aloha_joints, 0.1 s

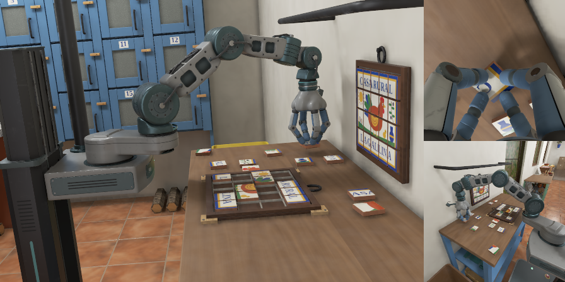R joints 20 -41 49 62 1 69 102, 687 124 872, 1 0 -100, 16 -99 0, 30, tips 0 -25 157, 23 0 157, 0 24 158, -25 0 158. Torso joints 541. Base. Camera 354 -1337 1224, 1 97 -22, 100 -3 -8
[0.341, -0.707, 0.848, 1.076, 0.009, 1.212, 1.772, 0.18, 0.000, -0.025, 0.157, 0.023, 0.000, 0.157, 0.000, 0.024, 0.158, -0.025, 0.000, 0.158, 0.541, 0.000, 0.000, 0.000]

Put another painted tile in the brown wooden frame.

[0.508, -0.837, 0.726, 1.268, 0.008, 1.145, 1.432, 0.09, 0.000, -0.012, 0.151, 0.005, 0.000, 0.148, 0.000, 0.005, 0.148, -0.006, 0.000, 0.148, 0.541, 0.000, 0.000, 0.000]
